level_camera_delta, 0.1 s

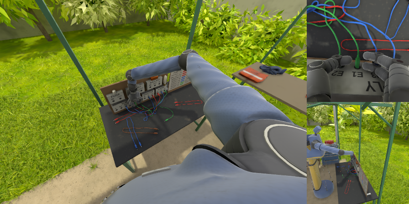R -183 821 680, -3 100 4, -86 0 -51, 27, tips 0 -26 159, 15 23 160, -15 23 160. Base. Head -23 49. Camera 913, 0 76 65, 100 0 0

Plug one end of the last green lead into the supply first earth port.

R507485489500500501499t500501501i500500501m500500500 B500500500
